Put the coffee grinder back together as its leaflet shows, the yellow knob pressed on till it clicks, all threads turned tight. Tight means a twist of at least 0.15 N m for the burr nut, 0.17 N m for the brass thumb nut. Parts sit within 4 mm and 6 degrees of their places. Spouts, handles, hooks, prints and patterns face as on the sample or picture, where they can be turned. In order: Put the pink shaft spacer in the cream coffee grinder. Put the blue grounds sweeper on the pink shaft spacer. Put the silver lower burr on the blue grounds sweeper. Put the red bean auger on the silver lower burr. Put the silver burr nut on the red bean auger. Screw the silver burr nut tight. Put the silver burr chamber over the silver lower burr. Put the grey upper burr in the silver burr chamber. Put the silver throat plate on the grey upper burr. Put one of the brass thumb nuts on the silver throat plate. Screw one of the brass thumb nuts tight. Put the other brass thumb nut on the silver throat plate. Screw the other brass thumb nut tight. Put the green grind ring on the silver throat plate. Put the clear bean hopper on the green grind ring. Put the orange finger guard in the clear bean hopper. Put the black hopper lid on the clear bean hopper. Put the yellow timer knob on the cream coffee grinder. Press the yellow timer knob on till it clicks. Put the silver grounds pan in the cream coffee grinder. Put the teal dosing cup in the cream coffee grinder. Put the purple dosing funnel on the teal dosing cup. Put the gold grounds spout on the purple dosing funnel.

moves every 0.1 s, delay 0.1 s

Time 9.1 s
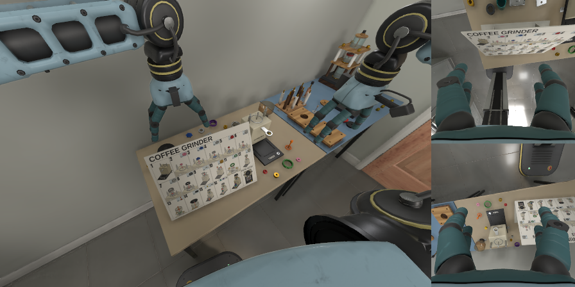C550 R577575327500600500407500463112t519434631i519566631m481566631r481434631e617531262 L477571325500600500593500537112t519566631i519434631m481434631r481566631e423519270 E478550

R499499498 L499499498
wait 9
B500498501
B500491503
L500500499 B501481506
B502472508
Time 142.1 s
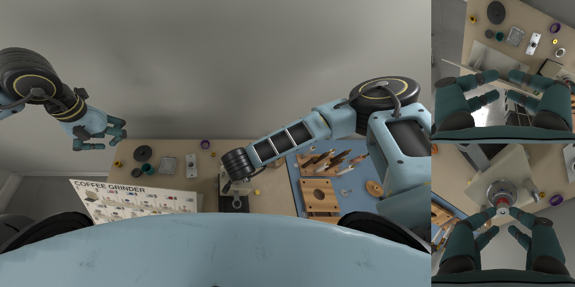C562 R523645300517595527416500554018t518483632i519517632m481516631r481486631e581562303 L425600305500600500594500534011t519514609i519487609m481487609r481513609e373547249 E500562

Rt500507498i500490497m500493498r500507498
Rt500518493i500473488m500478488r500522488
Rt500527486i500461476m500467477r500534476
Rt500530483i500458471m500469475r500532475
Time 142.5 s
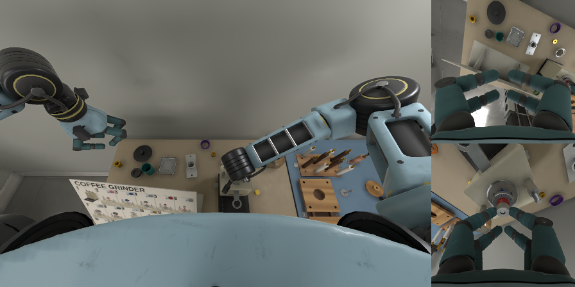C562 R523645300517595527416500554016t518484631i519516631m481507629r481494628e581562303 L425600305500600500594500534011t519514609i519487609m481487609r481513609e373547249 E500562

hold
Rm500470477
R501499499500505500500t500528484
R501499498500513500500
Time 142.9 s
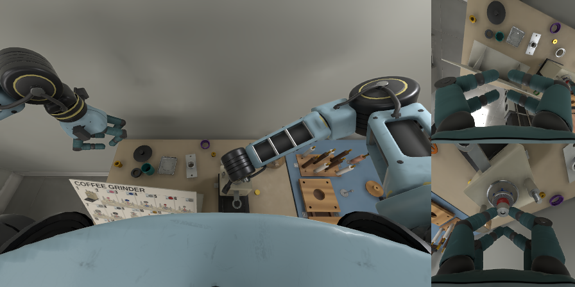C562 R523645300517595527416500554014t518485630i519515631m481505627r481496627e581562303 L425600304500600500594500534011t519514609i519487609m481487609r481513609e373547249 E500562

R502499496502531497500
R503499494504550495500
R503499493504566494500
R502499492503575494500
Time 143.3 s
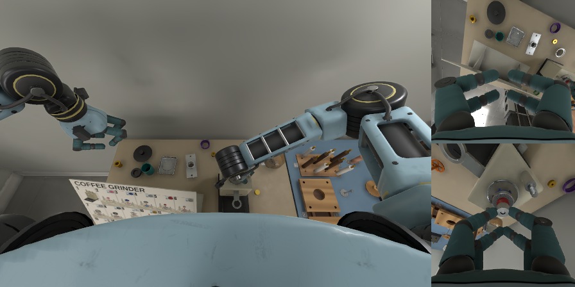C562 R524645299528594521439500579014t518485630i519515631m481505627r481496627e578565303 L425600305500600500594500534011t519514609i519487609m481487609r481513609e373547249 E500562

R501499491502579494500
R500499491501580495500
R499499491501580499500
R498500492502579504500
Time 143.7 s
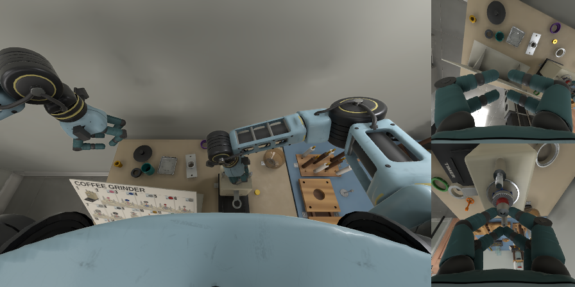C562 R524645296540591493517500599014t518485630i519515631m481505627r481496627e575573301 L425600305500600500594500534011t519514609i519487609m481487609r481513609e373547249 E500562

R497501492506579508500
R496501492509579509500
R494501494510580507500
R493500495508580504500
